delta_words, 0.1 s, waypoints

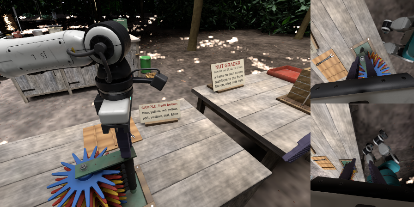R 300 270 166, -49 87 -9, 18 0 -98, 50. L -75 305 250, 0 100 0, 8 0 -100, 21. Base. Camera 533, 0 55 83, 100 0 0

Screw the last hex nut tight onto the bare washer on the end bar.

R up 1 tipaway 0 L right 0 ccw 29
